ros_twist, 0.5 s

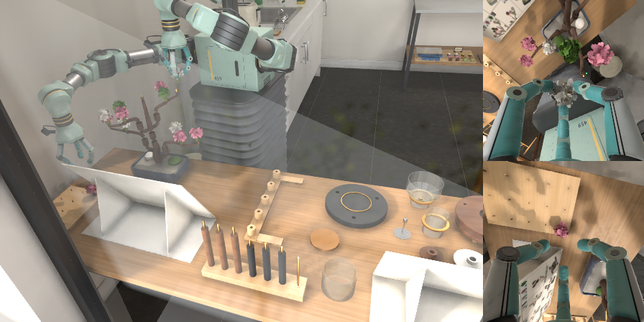R 639 -324 912, 0 1 -100, -98 21 0, 51, tips 0 -33 146, 29 17 147, -29 17 146. L 303 -86 1137, 4 -2 -100, -3 -100 2, 34, tips 0 25 146, 23 -12 146, -21 -12 146. Base. Camera 1267 715 1577, -71 -42 -57, -46 88 -8

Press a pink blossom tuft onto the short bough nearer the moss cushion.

right_twist: {linear: {x: 0.005, y: 0.003, z: -0.102}, angular: {x: 0.00, y: 0.00, z: 0.00}}
right_gripper: {position: 0.051}
right_thumb: {thumb_x: 0.000, thumb_y: 0.000, thumb_z: 0.000}
right_index: {index_x: 0.000, index_y: 0.000, index_z: 0.000}
right_middle: {middle_x: 0.000, middle_y: 0.000, middle_z: 0.000}
left_twist: {linear: {x: -0.032, y: -0.063, z: -0.012}, angular: {x: -0.01, y: 0.01, z: 0.00}}
left_gripper: {position: 0.019}
left_thumb: {thumb_x: 0.000, thumb_y: 0.004, thumb_z: 0.002}
left_index: {index_x: 0.002, index_y: -0.002, index_z: 0.002}
left_middle: {middle_x: -0.004, middle_y: -0.002, middle_z: 0.002}
cmd_vel: {linear: {x: 0.000, y: 0.000}, angular: {z: 0.000}}
